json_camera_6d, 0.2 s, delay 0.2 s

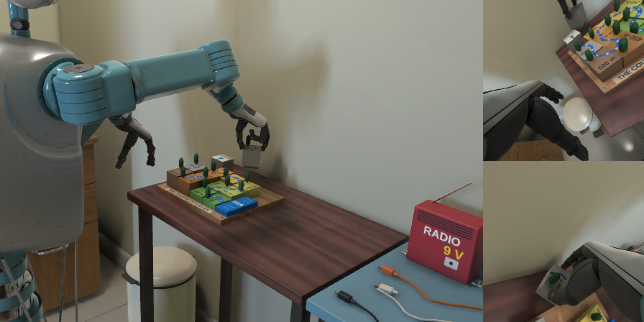R 34 -44 1489, -2 87 50, 99 9 -10, 30, tips 15 16 124, 16 77 126, 6 44 67. L -303 6 1452, -16 97 20, -62 6 -78, 96, tips 15 12 123, 21 -106 124, 4 -106 125. Base. Camera 559, 5 -94 -33
{"right": {"position": [0.034, -0.044, 1.489], "rotation": [0.131, -0.491, 0.861, 0.991, 0.085, -0.102], "gripper": 0.030, "thumb": [0.015, 0.016, 0.124], "index": [0.016, 0.077, 0.126], "middle": [0.006, 0.044, 0.067]}, "left": {"position": [-0.303, 0.006, 1.452], "rotation": [0.765, 0.248, -0.595, -0.625, 0.060, -0.778], "gripper": 0.096, "thumb": [0.015, 0.012, 0.123], "index": [0.021, -0.106, 0.124], "middle": [0.004, -0.106, 0.125]}, "base": [0.000, 0.000, 0.000]}

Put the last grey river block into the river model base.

{"right": {"position": [-0.042, -0.092, 1.453], "rotation": [0.534, -0.415, 0.737, 0.844, 0.215, -0.491], "gripper": 0.015, "thumb": [0.016, 0.032, 0.122], "index": [0.017, 0.061, 0.123], "middle": [0.007, 0.044, 0.064]}, "left": {"position": [-0.303, 0.006, 1.452], "rotation": [0.765, 0.247, -0.595, -0.625, 0.060, -0.778], "gripper": 0.096, "thumb": [0.015, 0.012, 0.123], "index": [0.021, -0.106, 0.124], "middle": [0.004, -0.106, 0.125]}, "base": [0.000, 0.000, 0.000]}
